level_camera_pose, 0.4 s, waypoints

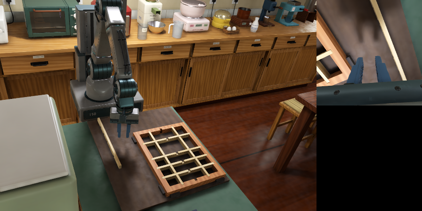R -58 755 869, 0 100 -1, -100 0 -8, 23. Base. Camera 1627, 7 56 82, 99 -12 0
R486689467500600499400500492023 B500500500

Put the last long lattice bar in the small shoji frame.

R472691465500600500409500458023
